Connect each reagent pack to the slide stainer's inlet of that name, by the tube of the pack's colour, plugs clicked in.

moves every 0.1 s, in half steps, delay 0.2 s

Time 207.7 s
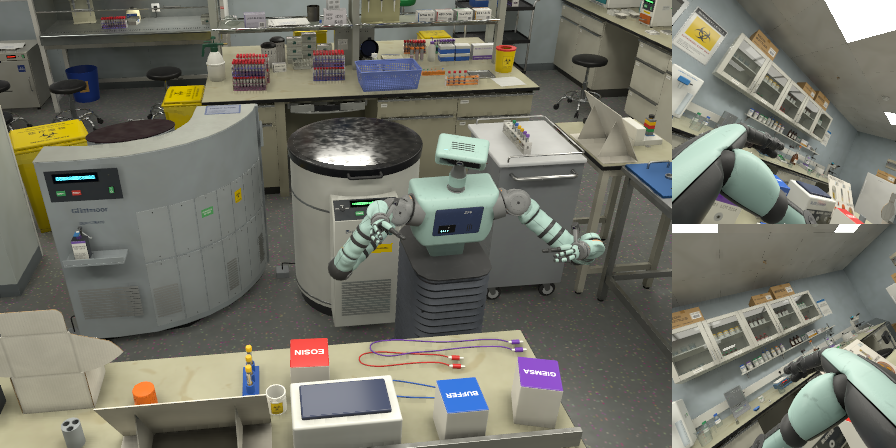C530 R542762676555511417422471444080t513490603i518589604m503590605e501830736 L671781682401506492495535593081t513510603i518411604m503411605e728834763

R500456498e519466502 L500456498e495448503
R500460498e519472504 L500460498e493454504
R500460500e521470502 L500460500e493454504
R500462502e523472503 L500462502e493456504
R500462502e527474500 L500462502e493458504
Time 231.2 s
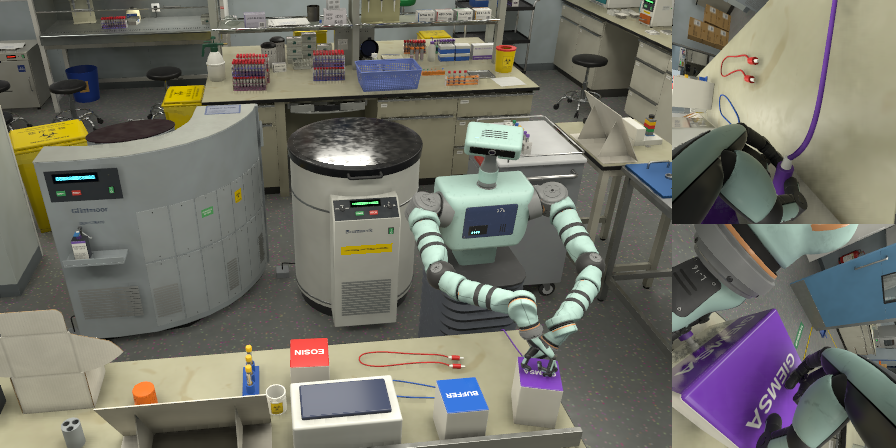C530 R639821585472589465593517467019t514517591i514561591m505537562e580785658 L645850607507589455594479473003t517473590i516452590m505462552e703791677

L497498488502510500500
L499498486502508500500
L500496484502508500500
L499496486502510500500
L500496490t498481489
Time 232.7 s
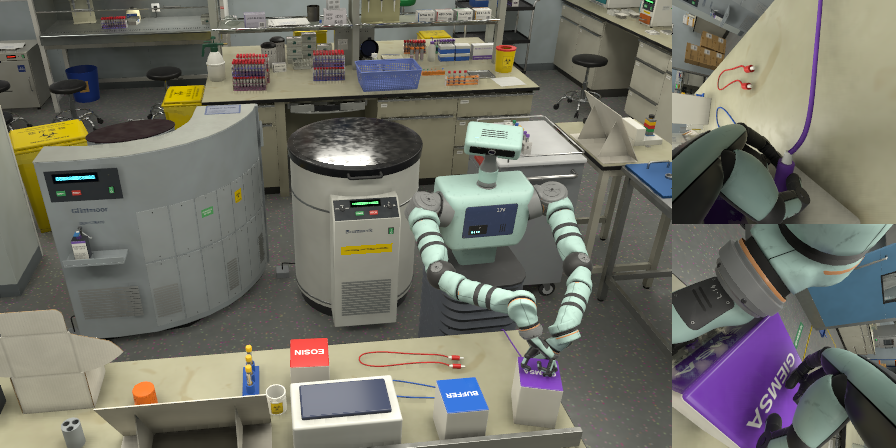C530 R639821585472589465593517467019t514517591i514562591m505537562e580786658 L645850604502590456590479462002t520472590i516452590m505462552e693791675

hold
L501496496500494500500
L502496498498486500500
L502496502498484500500
L501498506498486500500i504520486
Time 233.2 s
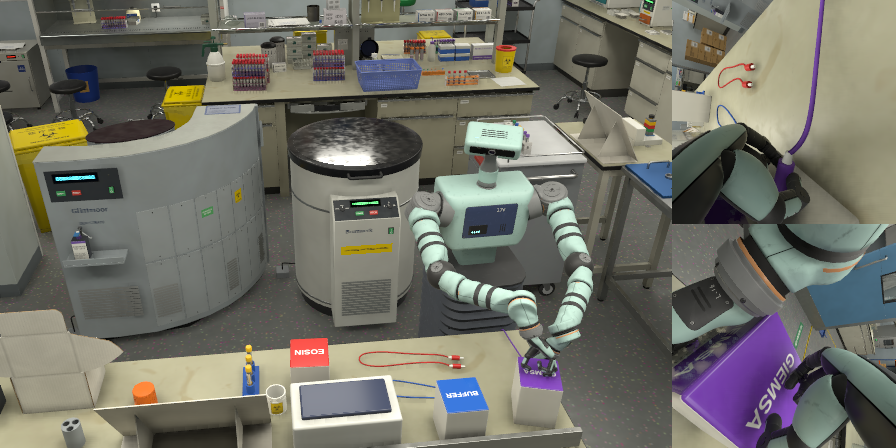C530 R639821585472589465593517467019t514517591i514561592m505537562e580785658 L645850604503589455591479465002t520471590i516452590m505462552e694791676

L501498504498490502500
Lt500481487i504518487
Ri500509504 Lt499485491i503515491m500500499
Lt499489494i502511494m500499499
R495516505502502502500 Lt499493497i501507497
R480502521507510492500i500509504 Lt500497499i501503499m500500501
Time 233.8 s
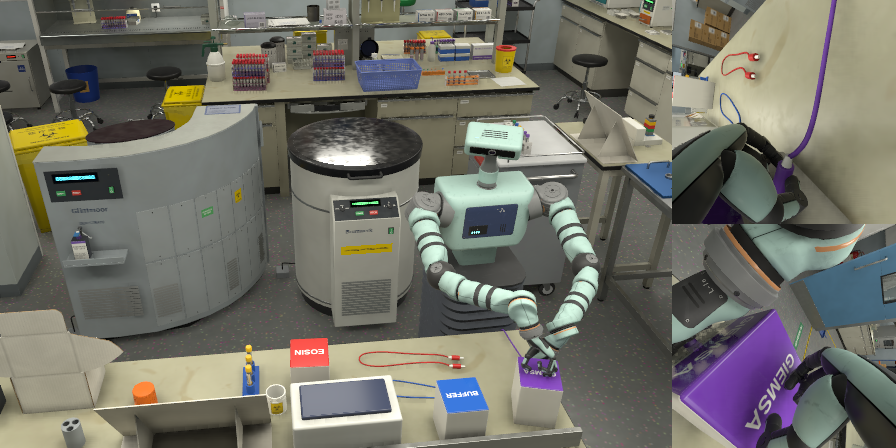C530 R639821584472589465593517467019t514517591i514561592m505537562e580786658 L645850604506589454594480473002t518472590i515452591m505462552e700791676

R462486539510520481500 L500498500t500499500i501500500
R452482550511524477500 L500496500t500500499i500499500
R450480552513526477500i500497499 Lt500501499i499499499
R450484552514526479500i500493497 Lt500502499i499499499
R452484550514526479500i500493497 L501492504t499506501i499495500m500501501
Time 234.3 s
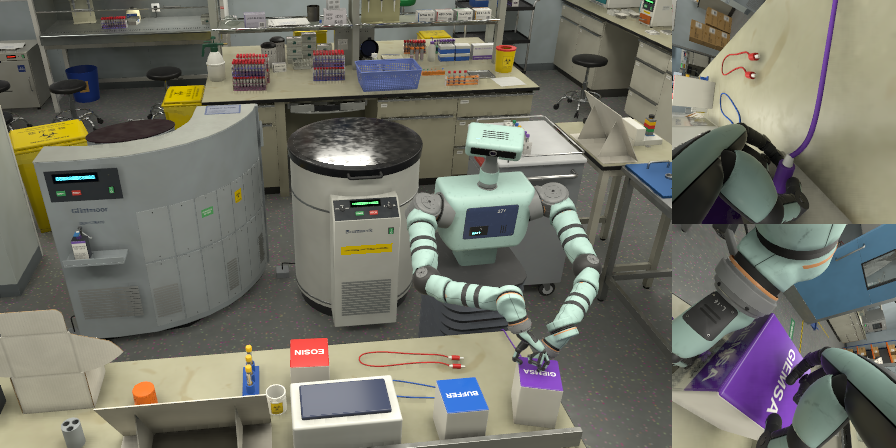C530 R633819591480594473590507456024t514517591i514570595m505537562e566791659 L645851604506589455594480473005t518474591i516450591m505462553e700791676

R452486550515526476500i500495498 L501478512503494503500t497511501i499488500m500501504
R452488552515526476500 L503466522506486507500t497508501m500500505e535482500
R452488552513526477500i500499499 L501466524508478510500t497503499i499494500m500500505e537480502
R452488552513526477500 L499470523511474514500m500500505
R452490552513526477500 L499472523512472516500m500501504
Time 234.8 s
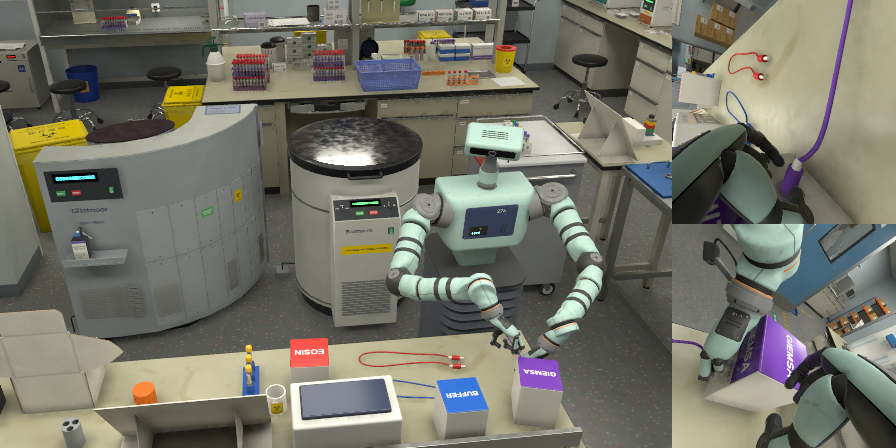C530 R620816605497599488576495436020t514517591i514562592m505537562e547796666 L645847606506590457596482478020t516484591i514440591m505463556e705789676

R453492554515526476500 L499474523514470515500
R453492554515526476500 L498476521514470515500m500500502
R452492552513526477500 L498474521512470516500
R454492553513526477500 L499474523512472516500
R454492553513526477500 L497476523514472515500
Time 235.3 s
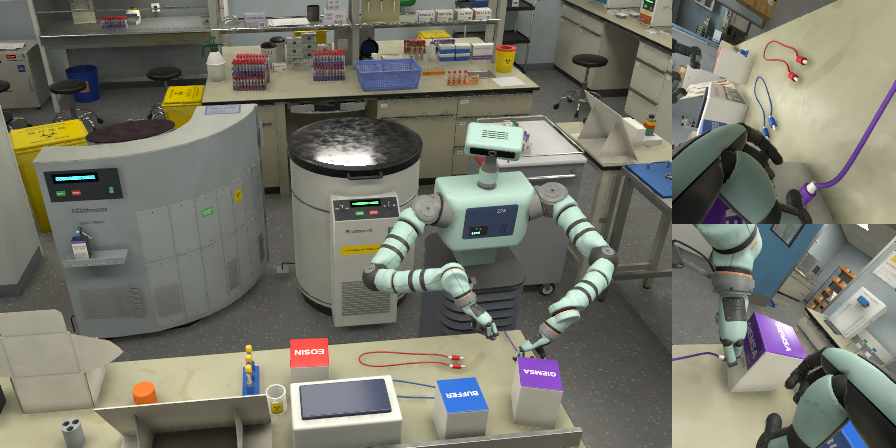C530 R607814619518598498556488418019t514517591i514562591m505537562e529799678 L644840612504595469600497504020t514483590i514438591m505464562e714785678

R453494554513526477500 L497476523514470515500
R454494553513526477500 L497474523512470516500
R459494548514524479500 L497476523512472516500e520480506
R466496540511518483500 L499476523512472516500
R481496525506510490500 L499476523514470515500
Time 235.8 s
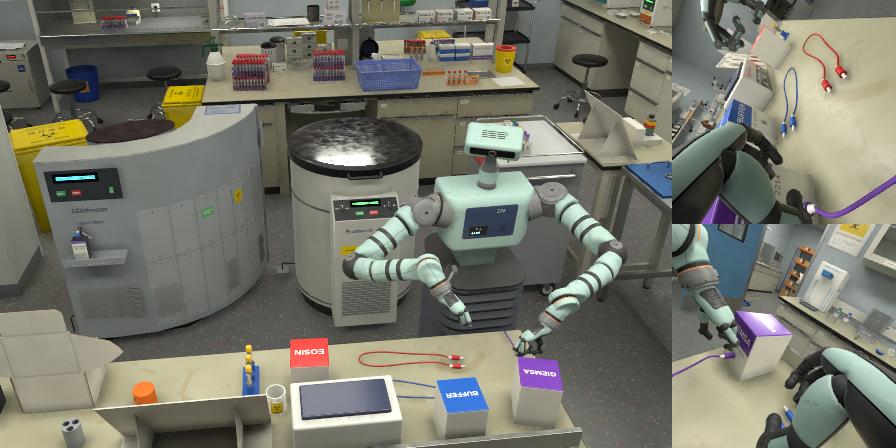C530 R595812633539592502531488406019t514517591i514562591m505537562e513799695 L643833618497598480594509533020t514483590i514438591m505463562e721781680

L499476523514470515500
L499478523512472516500
R502498502 L499478523512472516500
L497478523514470515500
L495476526514470515500
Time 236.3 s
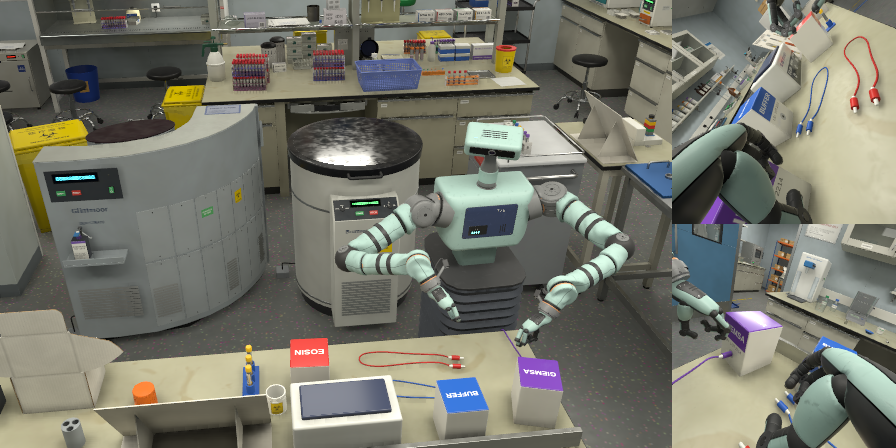C530 R590812638547588502521491403019t514517591i514562591m505537562e508798703 L642827624487599489579517559020t514483590i514438591m505463562e726776682

L495476526512470516500
L497478525512470516500
L497478525514470515500
L497478525514472515500
L497478525512472516500
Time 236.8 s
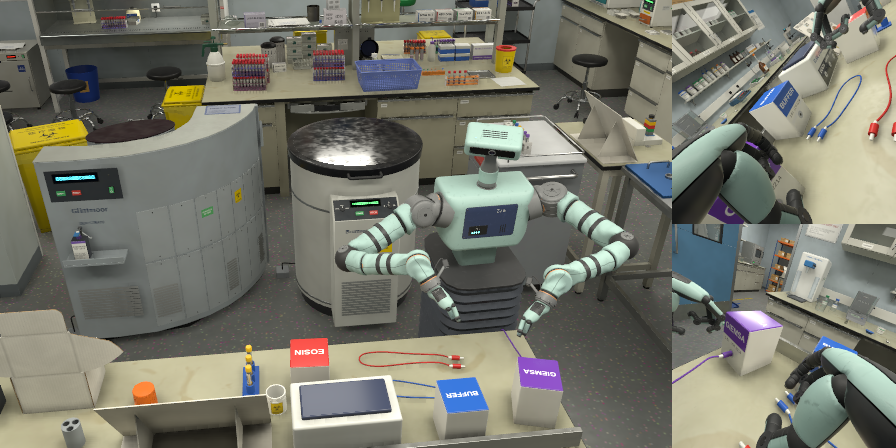C530 R590812638547588502522491403019t514517591i514562591m505537562e508798703 L640821630475597495556519580020t514483590i514438591m505463562e730777684

L497478525512470516500
L497478525514470515500
L495476526514470515500
L497478525511470514500
L497480523511474514500
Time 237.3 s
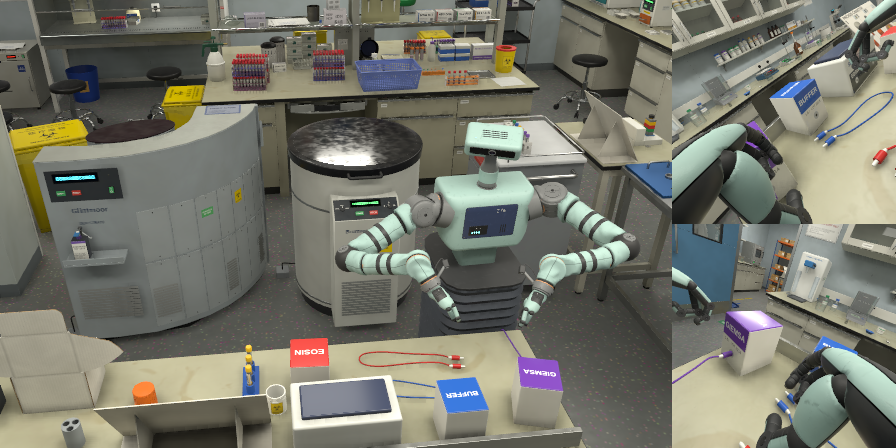C530 R590812638547588502522491403019t514517591i514562591m505537562e508798703 L639816637461592498529514595020t514483590i514438591m505463562e732779686

L497488515508484508500
L499494506
hold
hold
hold
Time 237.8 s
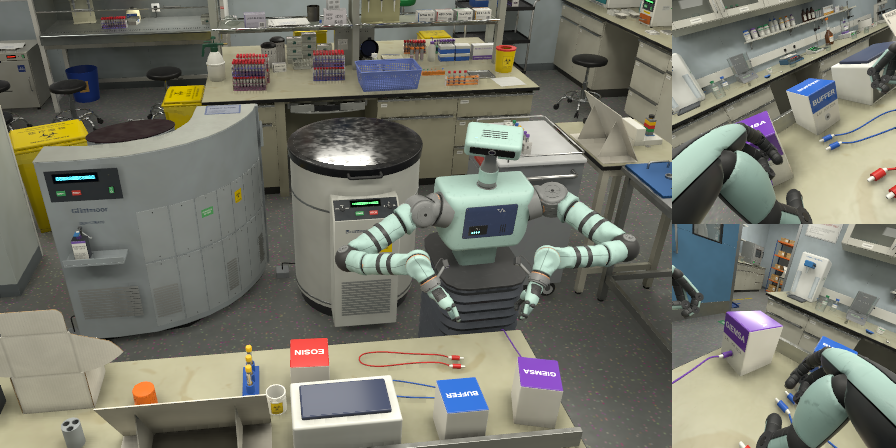C530 R590812638547588502522491403019t514517591i514562591m505537562e508798703 L637812641453588497509508599020t514483590i514438591m505463562e732779686

hold
hold
R502498502
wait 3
B500498500
B500493500
B500485500
R494498501 B499477500
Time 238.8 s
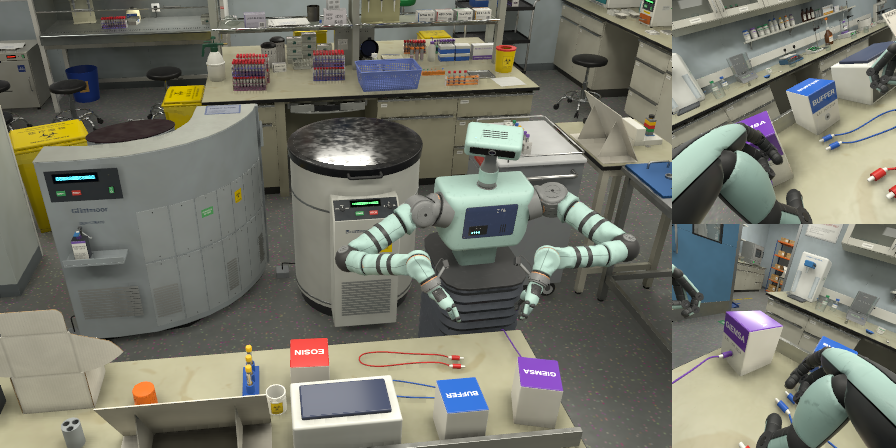C530 R590812638547588502522491403019t514517591i514562591m505537562e508799703 L637812641453588497510508599020t514483590i514438591m505463562e732779686

B499470500
B499463500
B499456500
B498450500
B498445500
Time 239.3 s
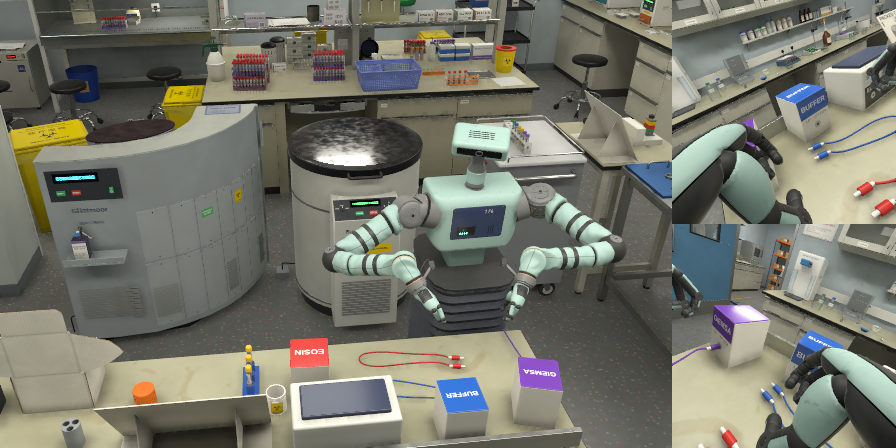C530 R577812636547588502522491403019t514517591i514562591m505537562e494798701 L624812639453588497510508599020t514483590i514438591m505463562e718779684

B498441500
B498437500
B498433500
B498431500
B498430499
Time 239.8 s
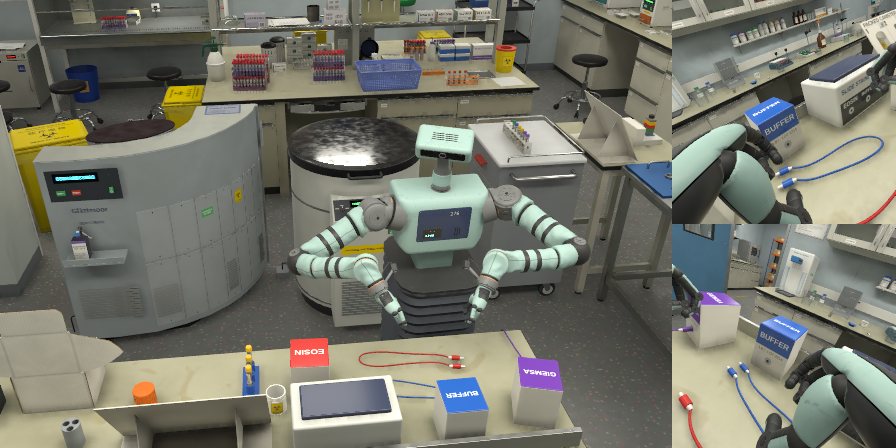C530 R549812633547588502522491403019t514517591i514562591m505537562e463798698 L597812636453588497510508599020t514483590i514438591m505463562e687779681

B498430499
B498431500
B498432500
B498434500
B498438500
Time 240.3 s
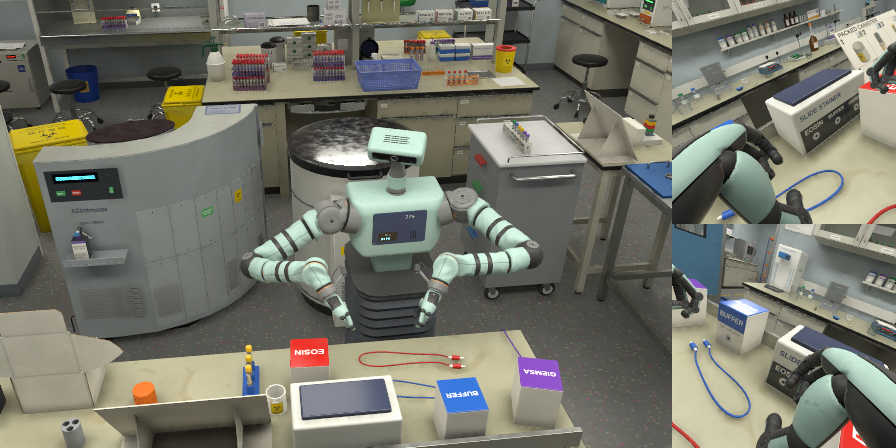C530 R507812629547588502521491403019t514517591i514562591m505537562e425798694 L554812631454589497510508599020t514483590i514438591m505463562e649779677

B498442500
B498446500
B498452500
B498458500
B499465500
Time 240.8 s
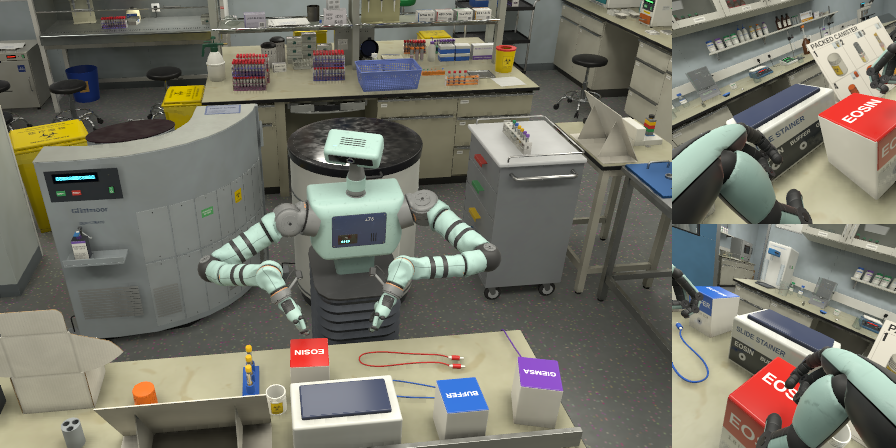C530 R473812625547588502521491403019t514517591i514562591m505537562e392798690 L520812628454589497510508599020t514483590i514438591m505463562e615779673

B500472500
B500480500
B499488500
B499495500
hold
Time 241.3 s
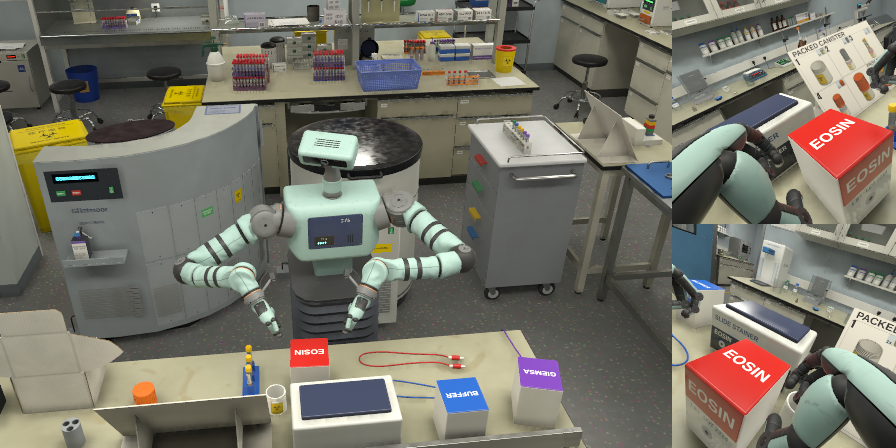C530 R455812623547588502521491403019t514517591i514562591m505537562e374798688 L502812626454589497510508599020t514483590i514438591m505463562e598779671

hold
hold
hold
hold
hold
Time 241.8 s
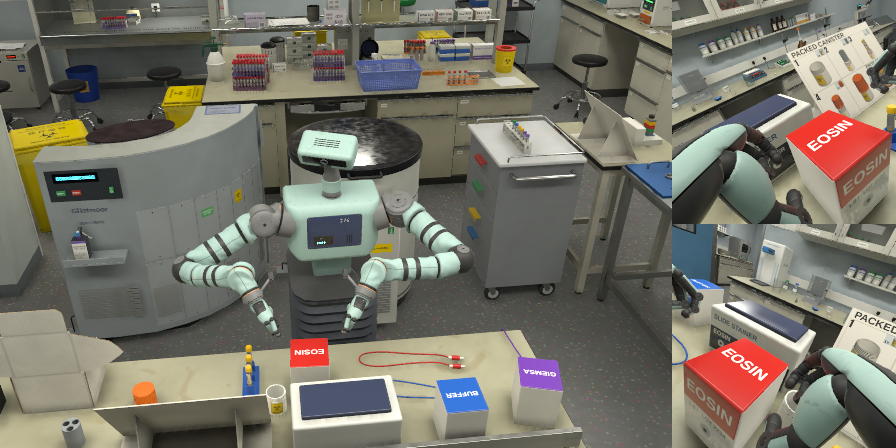C530 R455812623547588502521491403019t514517591i514562591m505537562e372798688 L502812626453588497510508599020t514483590i514438591m505463562e596779671

hold
hold
hold
Li500500501
Lt511494503i500494503m500500504
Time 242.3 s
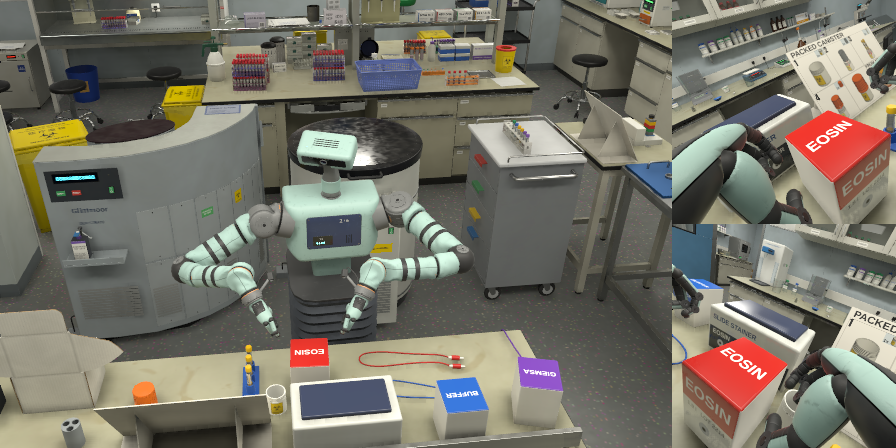C530 R454812623547588502521491403019t514517591i514562591m505537562e372798688 L502812626454589497510508599020t514483590i514438591m505463562e596779671

Lt531478501i501472506m499491527
Lt540462491i502457500m497455542
Lt531450478i507454488m498417523
Lt506449471i507472487m500419495
Lt491464477i506486491
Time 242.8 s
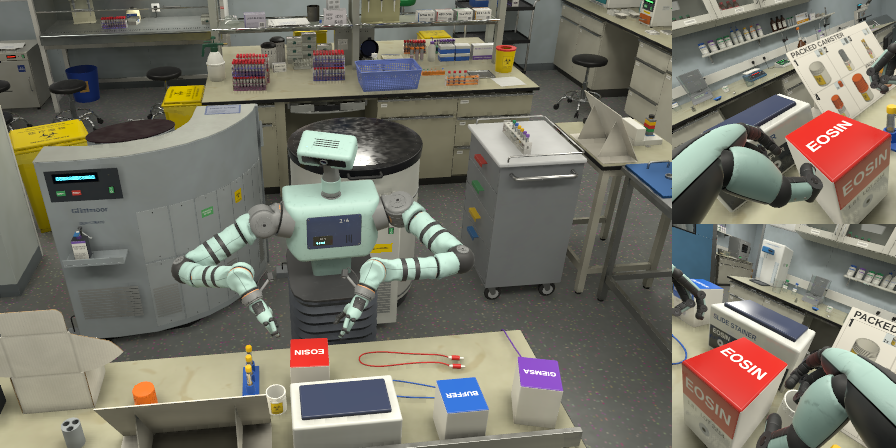C530 R454812623547588502521491403019t514517591i514562591m505537562e372798688 L501812626454589497510508599020t543465592i514411598m504453592e596779671

Lt488481488i503496496m501490493
Lt492496500i502502502m500505504
Lt496506509i502509508m500546517
Lt491513514i503514511m500582495
Lt484517513i502517510m501578461
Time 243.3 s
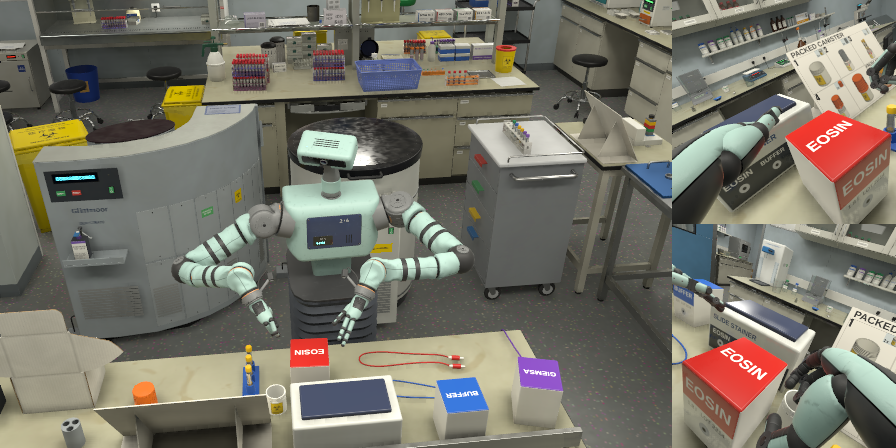C530 R454812623547588502521491403019t514517591i514562591m505537562e372798688 L502812626454589497510508599023t550414562i522382584m504376591e596779671

Lt483513507i501515508m505543449
Lt487507504i500508503
Lt494503500i500504501m499501491
Lt499503501i500499499m499500496
Lt500502500i501498498
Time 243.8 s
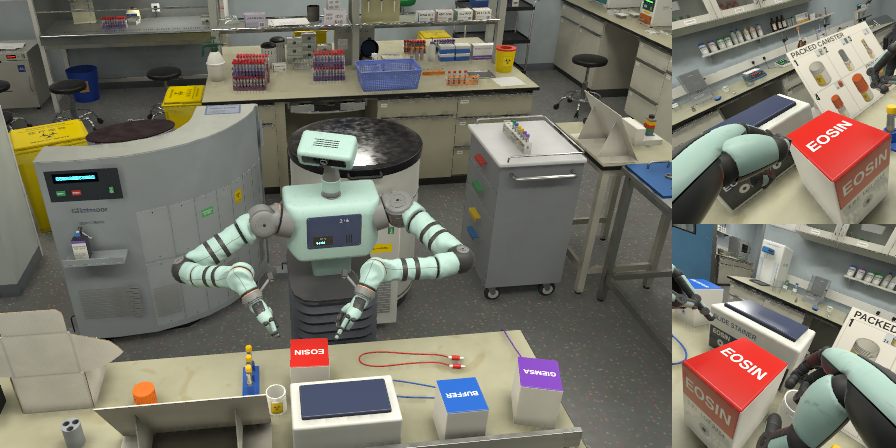C530 R454812623547588502521491403019t514517591i514562591m505537562e372798688 L502812626454589497510508599000t529432579i524409603m505467558e596779671

Rt511506502i500507503m500500505 Li501497498
Rt531521501i501524507m499509527 Li501497498
Rt540538491i504544500m498545543 Li500496498
Rt531550478i506545491m499582524
Rt506551471i507533484m500581495
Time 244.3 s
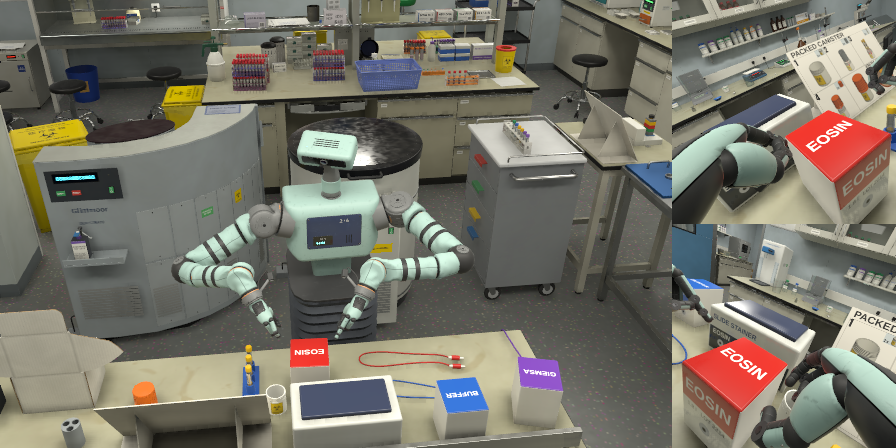C530 R454812623547588502521491403018t526523593i513571596m505537572e372798688 L502812626454589497510508599000t528434580i524411604m504467554e596779671

Rt495535476i505511492
Rt488519487i503504496m500510493 Li501497498
Rt493505498i502499501m500493505 Li501497498
Rt494496507i502491508m500458517 Li501497498
Rt491488513i503485512m501422497 Li500497498
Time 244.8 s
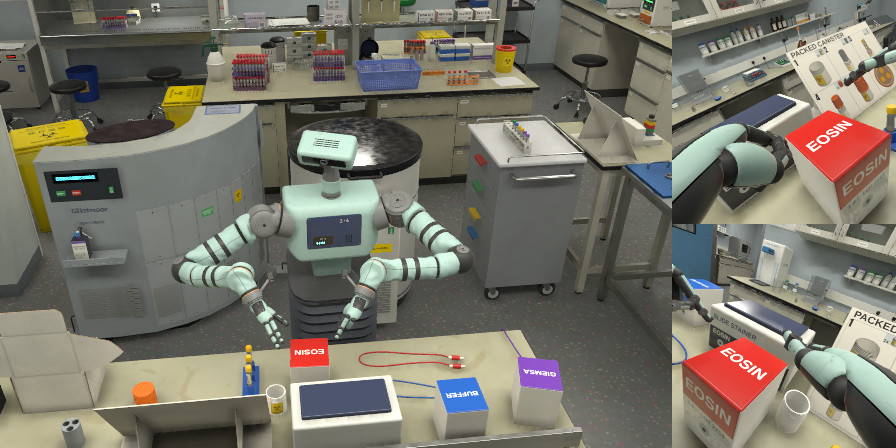C530 R454812623547588502521491403024t552584563i521617585m504625590e372798688 L502812626454589497510508599000t528434580i524411604m504467554e596779671

Rt484483514i502482512m501423462 Li500497498
Rt484486509m500454451 Li500497498
Rt487492505i500492504m500487467 Li501497498
Rt494496501i500494503m500499489 Li501496498
Rt498497501i500495502m500500494
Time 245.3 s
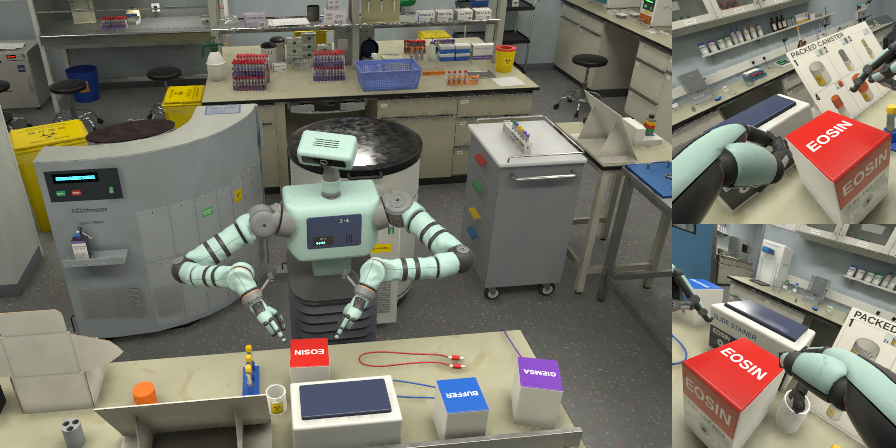C530 R454812623547588502521491403000t534570578i524599599m504534568e372798688 L502812626454589497510508599000t528434580i524411604m504467554e596779671

R500502502m500501496 L500502502
R498524502 L498524502i500497498
R496548501 L497550503i500497498
R496560501 L495560503i500497498
R500558502 L493560504i500497498
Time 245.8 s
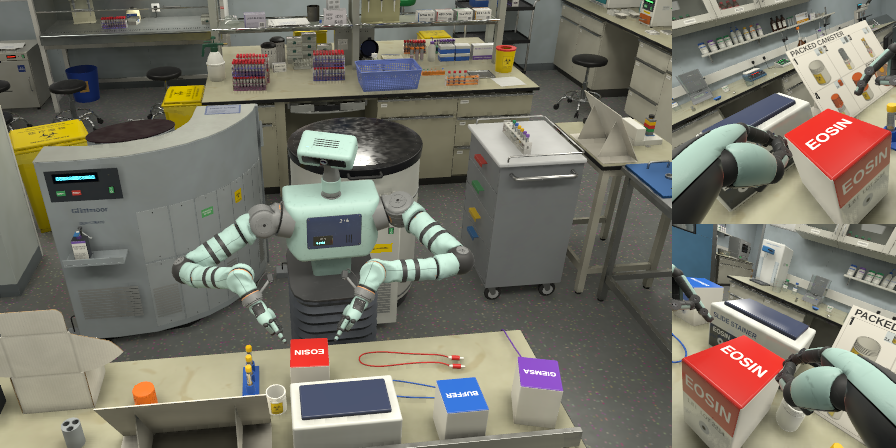C530 R454815623547588502521491403000t528566580i524592601m504534554e373800689 L501815626454589498510508599000t528434580i524411604m504467554e596781671

R513546503 L486546501i501497498
R522530505 L480528502i501497498
R523510503 L478510503i501496498
R521496502 L480498504
R515496503502500502500i502501500 L486496503i503496497
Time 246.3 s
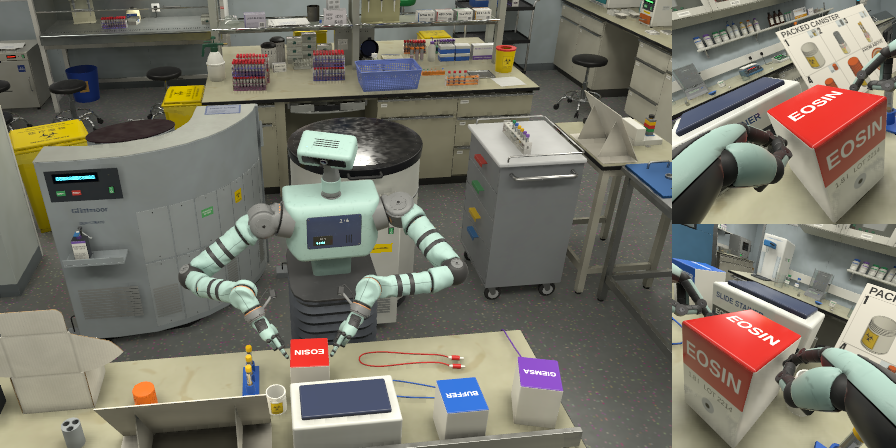C530 R456829623547588502522491403000t528565580i524592601m504534554e376809693 L498829626454589498510508599000t528434580i524411604m504467554e592792672

Ri505501500 Li503496497
Ri506500501 Li507496497
Ri507500500 Li505495496
R509500502i508502500 Li507495496
R515498501 L490498500i508499496
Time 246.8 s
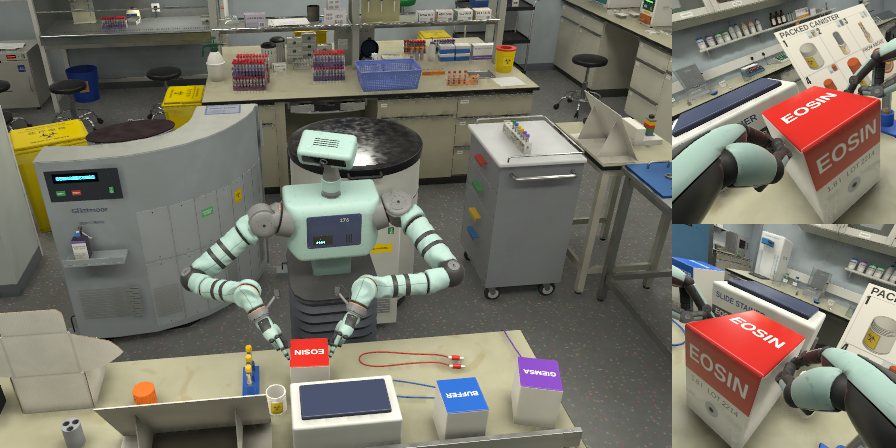C530 R457829623547588502520491402000t528565580i519591602m504534554e377810692 L496829626454589496508508599000t528434580i518411604m504467554e590793671

R517494502i509502499 L486492501i508496496
R515482505i511504498 L484478503500504502500i510498497
R510468510i512502499e497488488 L484464510i515496498
R497460525i514502499 L475458526i517492497
R483464545i516502499 L463462545i518495499e478484484
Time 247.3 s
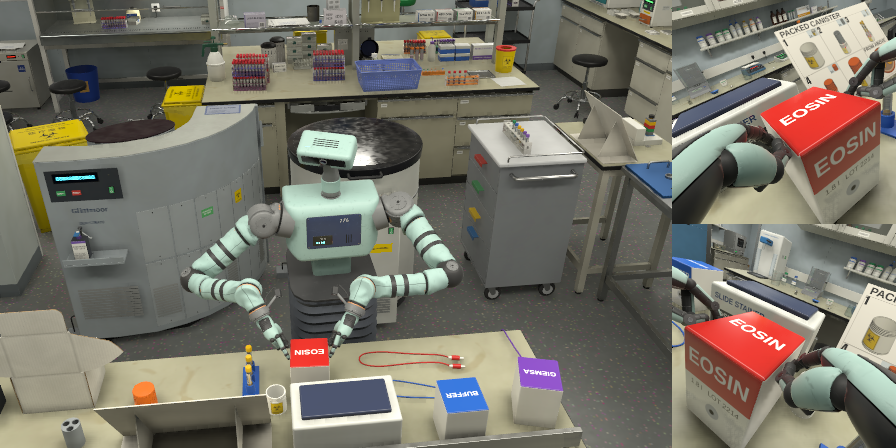C530 R458828623546589502518492402000t528565580i517589603m504534554e378810691 L494828626454589496507508599000t527434580i515411600m504467554e589793670

R476474557i517502498 L455472555i520494497e472492484
R474484557i518502498 L451484558i520501501
R473492553 L451492554i520505502
R474496549i519504497 L452496552i521509504
R479504544i519505496 L458506548i522512504
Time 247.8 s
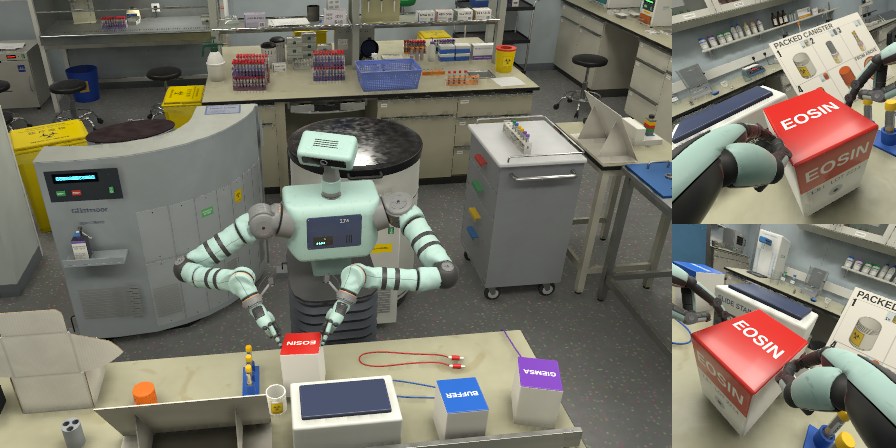C530 R452823631546589502518493402000t528565580i517589603m504534554e370803700 L488822633454588496505507600000t528434580i516400597m504467554e583791667

R488512538i520505496 L464514541i522512504
R499516525i520504496 L476516528i523512503
R507516515i521502497 L485516518i525508501
R512514508 L490514510i527509501
R513512503i519499498 L491514504i526514503
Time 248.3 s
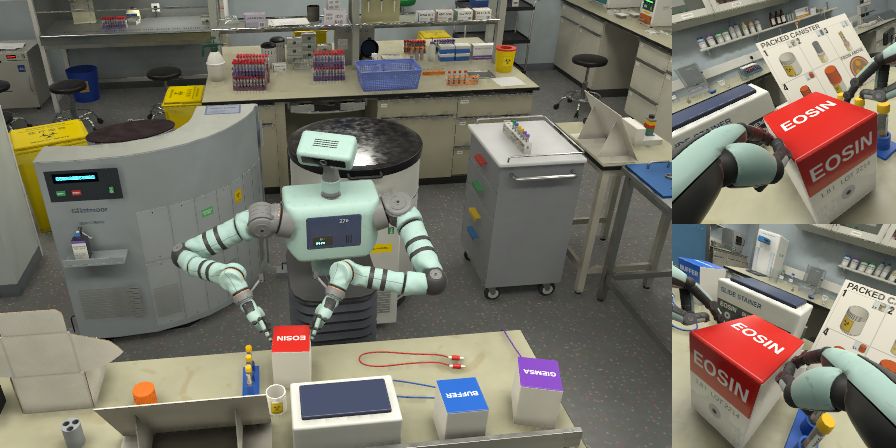C530 R443826641546589502517493402000t528565580i520595600m504534554e366801715 L479826643453588495504508600000t528434580i515403599m504467554e576797666

R514510499i519496499 L490512502i525516504
R514510497i519494500 L490510500i524518505
Ri518492501 Li523520505
Ri517491501 Li522520506
Ri516490502 Li522521506
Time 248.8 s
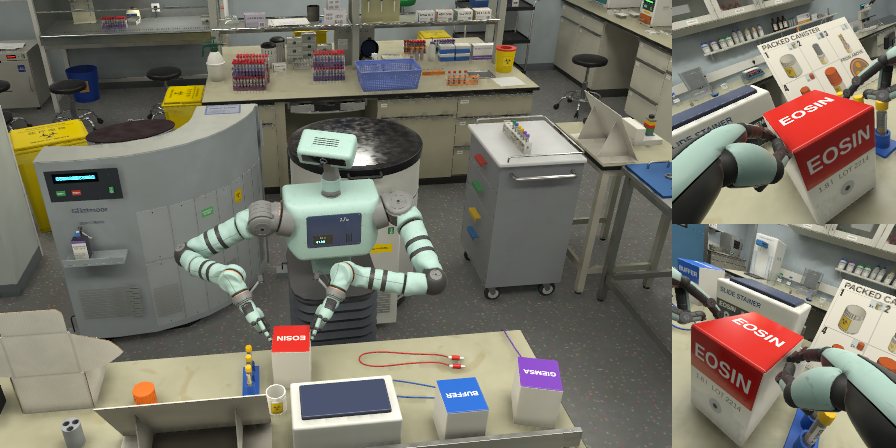C530 R442828642548588499516490402000t528565580i525600598m504534554e367804718 L480827644453588492504511599000t528434580i518399597m504467554e576799668

Ri515489502 Li521522506
R516506500 L488510503i522520505
R510508500i514488503 L497512503i521522505
R502508502505488503500i514487503e496494493 L505512503i521521505
R498508500 L507510505i518522505
R495504503i509487504 L508506507i513522505e516482498
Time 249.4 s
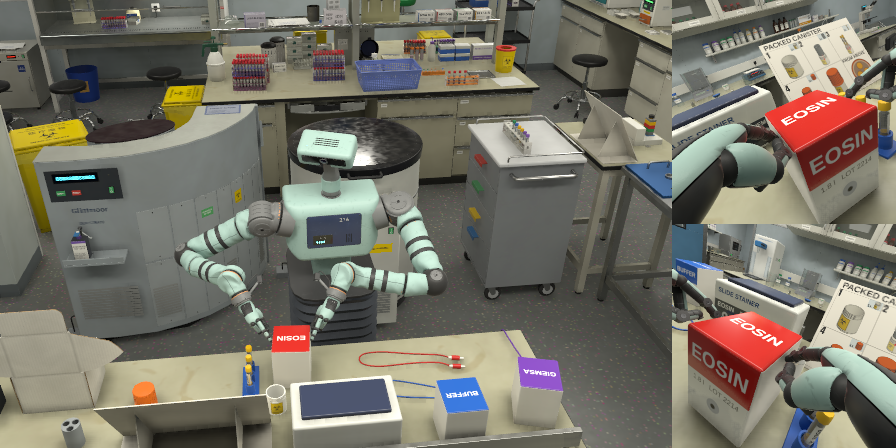C530 R442828642548588499516490402000t528565580i528599599m504534554e367804719 L481828644452588492504511599000t528434580i521400599m504467554e577800668

R493494506i504484505 L506494509i509523505
R492480508i501487505 L505480513i505523505
R492456508i499489503 L503456514i502519503
R493436506i493502500 L502436510i499513502
R497430503i490507499 L501430506i498505500
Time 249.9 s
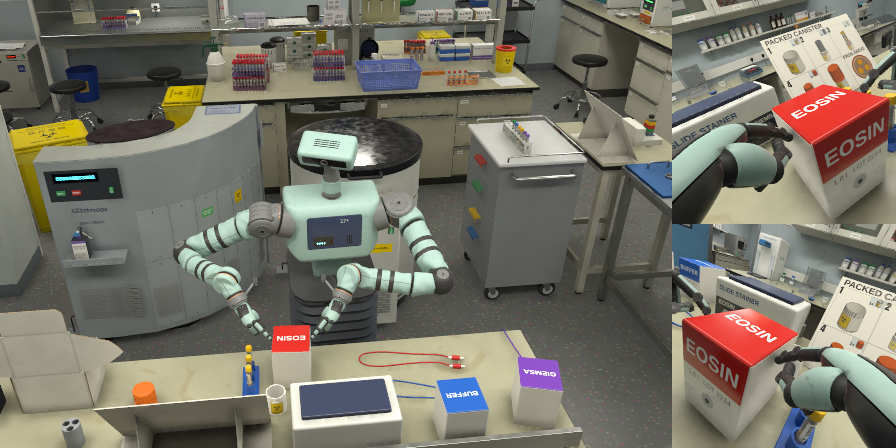C530 R439827641547588502519492402000t528565580i536585603m504534554e366801720 L485828643452588495506509599000t528434580i535417604m504467554e582797669

R500436502i491509498 L502434502i495493500e500446484
R504460501 L504458499i491488499
R504484501i497503499 L504484501i492486498
Li495489498
Li497491498
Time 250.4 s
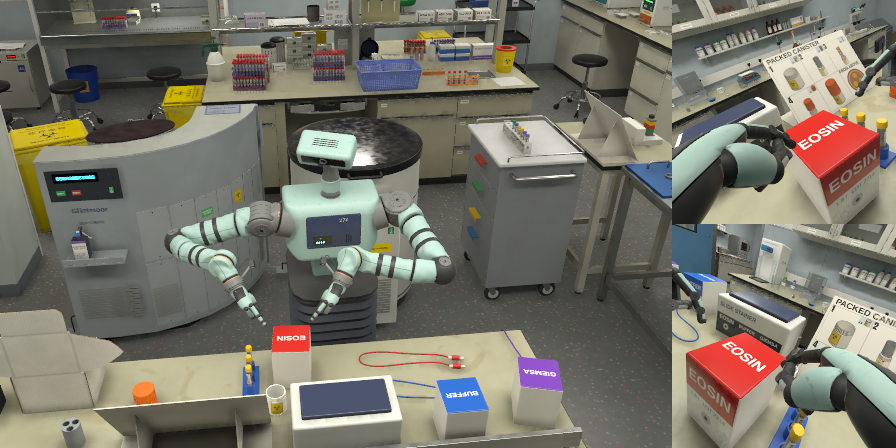C530 R438812642547588503521492403000t528565580i526591602m504534554e362788716 L485812644453588497509508599000t528435580i531421605m504467554e582786665

hold
Lt500506506i497498499
Lt497523519i494501501m501499503
Lt492552526i492502501m501499504
Lt489561519i492503502m501498507
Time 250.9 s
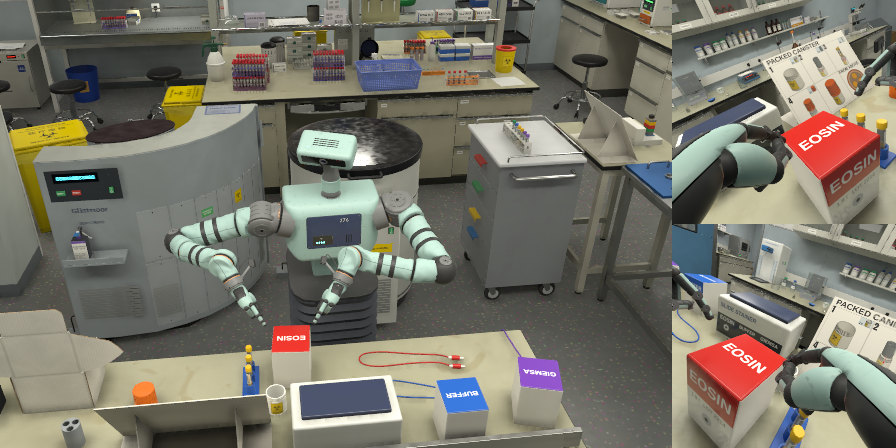C530 R438812642547588503521492403000t528565580i524592602m504534554e362788716 L485812644453588497509508599000t528435581i524408602m504467554e582785665

Lt488553506i494502501
Lt491533497m500498504
hold
hold
hold
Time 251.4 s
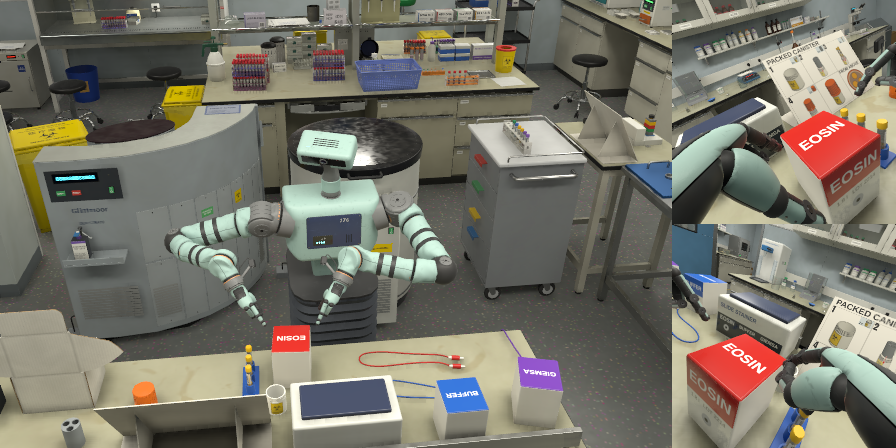C530 R438812641547588503521492403000t528565580i524592602m504534554e362788716 L485812644453588497509508599054t515504605i514410604m505464561e582785665

Rt499495506i498500500
Rt497477519i495499501m500500502
Rt492448526i492497502m501501505
Rt489439518i492497502m501502507
Rt488447505i494497501
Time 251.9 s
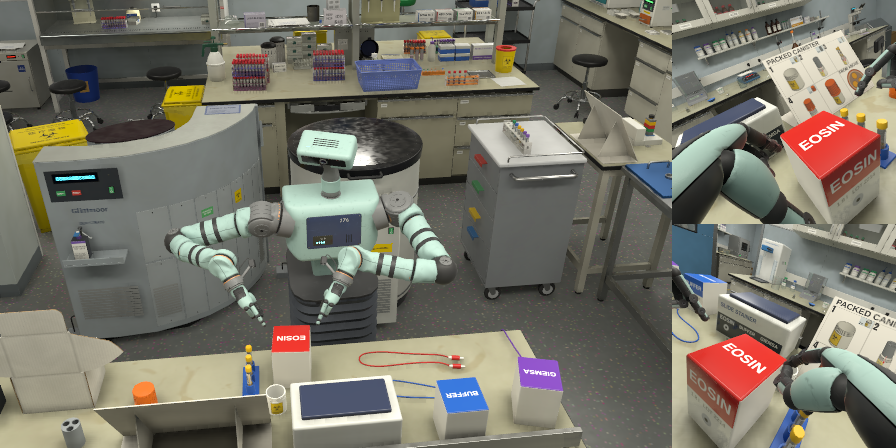C530 R438812641547588503521492403000t527559587i522592602m504534555e362788716 L485812644453588497509508599061t512511603i513411604m505464562e582785665

Rt491468497m500502504
Rt495484497
hold
hold
hold
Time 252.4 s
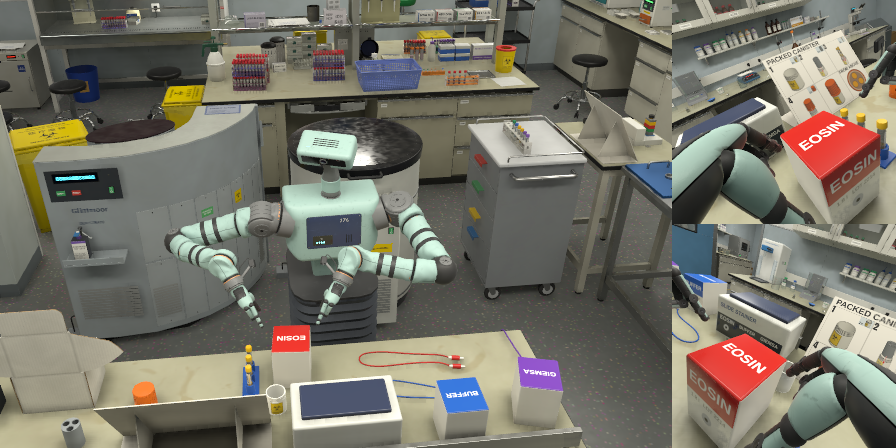C530 R438812641547588503521492403056t514494604i513589604m505536562e362788716 L485812644453588497509508599061t512511603i513411604m505464562e582785665

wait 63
L529504492500500492500t500493502i499503501
L557514481498500484500t500489499i499508501
L576518473498502480500t500486494i500511496
L585522469499502476500t500488488i500512491
L591524467498500474500t500490488i500511487
L591524467498500474500t501489492i501510491
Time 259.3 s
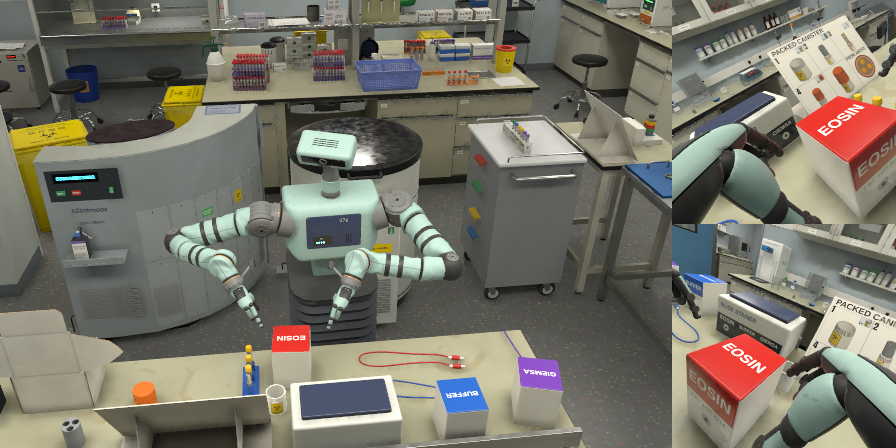C530 R438812641547588503521492403061t513489603i513589604m505537563e362788716 L496815640462592497511508599045t512500603i512420605m505464562e590783668

L589524468498500474500t501490496i501510495
L589524466498500474500t500499499i500501500
L591524465498502474500t501489497i502511496m500500498
L591524467498502474500t500498500i500503500m500500501
L591524467496500474500t500493498i501509497m500500499
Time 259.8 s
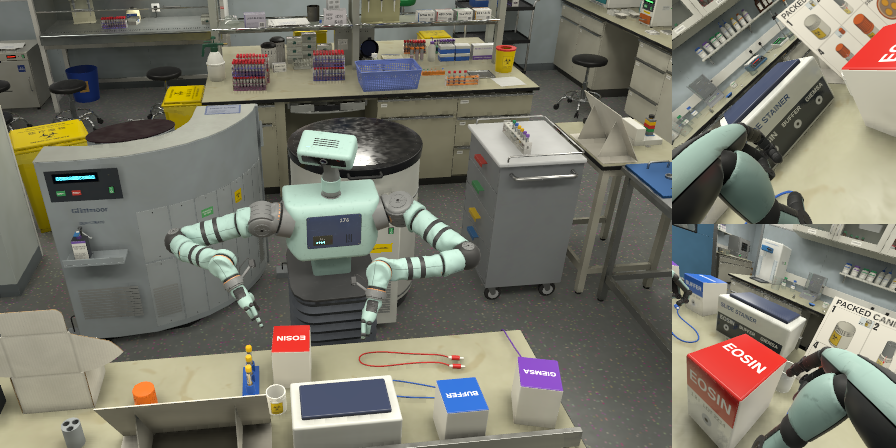C530 R438812641547588503521492403061t513489603i513589604m505537563e362788716 L521823630486599495513506599023t513485591i513435592m505464562e603779676

L589524468496500474500t500504501i499498501m500500501
L589524468498500472500t500502501
L589524468498500472500t500503501e516490515
L589526468498500474500e513492513
L591524465496500474500
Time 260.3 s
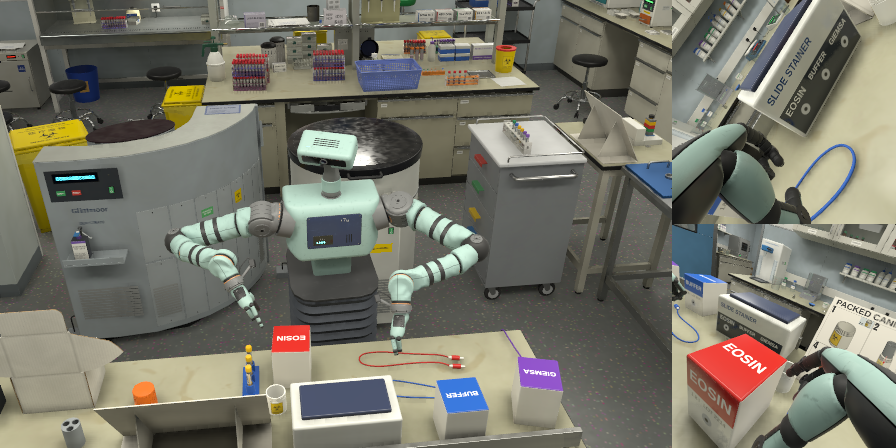C530 R438812641547588503521492403061t513489603i513589604m505537563e362788716 L547831621511599494516505599017t514482590i514440591m505464562e610777683

L591524465496502474500
L589526468498502474500
L587526468498500474500
L583524469497500476500
L576522473497500478500
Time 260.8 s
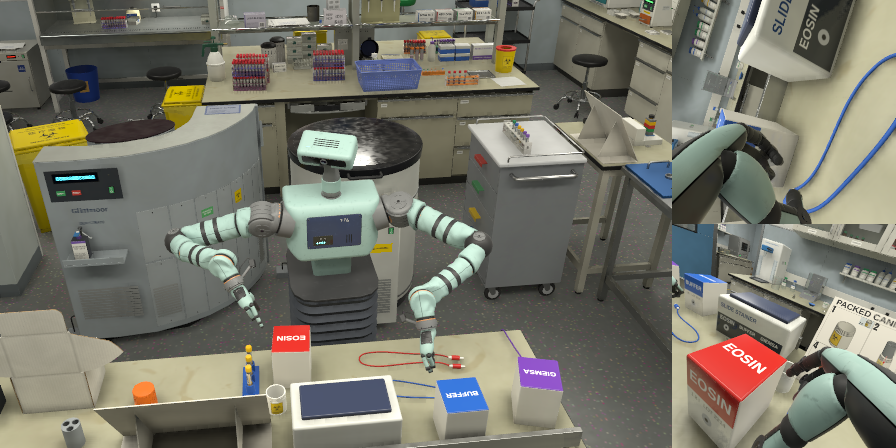C530 R438812641547588503521492403061t513489603i513589604m505537563e362788716 L573838611535593492518502598019t513483591i514439591m505464562e613776687

L567518477498500480500
L555514480497502484500
L542512485497502486500e495504495
L523506493
hold
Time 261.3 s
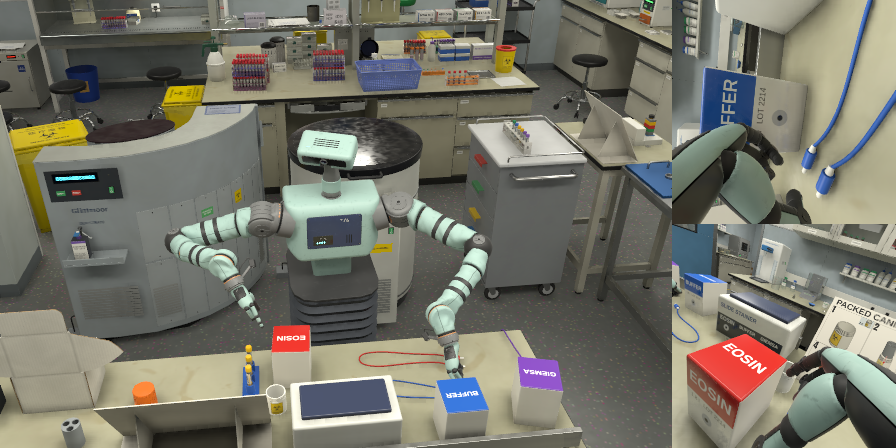C530 R438812641547588503521492403061t513489603i513589604m505537563e362788716 L593844603552585490519500598019t513483591i514439591m505464562e613779687

hold
hold
hold
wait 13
L499520504500498500500t500498500i500502500
L497542507500496500500t500496499i500503499
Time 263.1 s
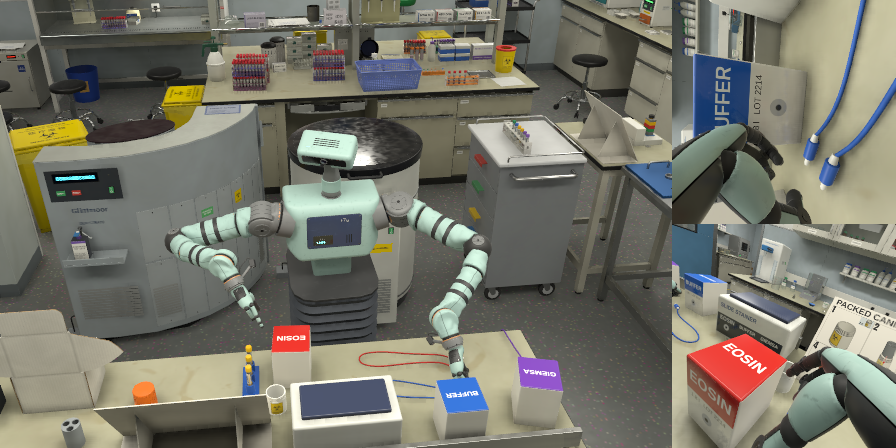C530 R438812641547588503521492403061t513489603i513589604m505537563e362788716 L596845602555583490519500598019t513483591i514439591m505464562e613779687

L499546504500496500500t500498500i500501500
L501540504t501496499i501504499m500500499
L499530504t501500500i500500501m500499500
L499520504t500501500m500500501
L500510502m500500501
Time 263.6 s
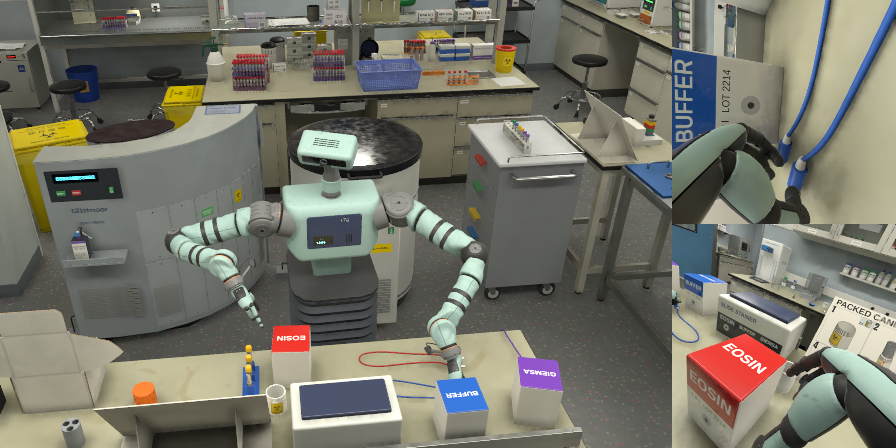C530 R438812641547588503521492403061t513489603i513589604m505537563e362788716 L596856602555583491516499599014t514479590i514442591m505464562e611785686

hold
Li500499500
hold
hold
hold
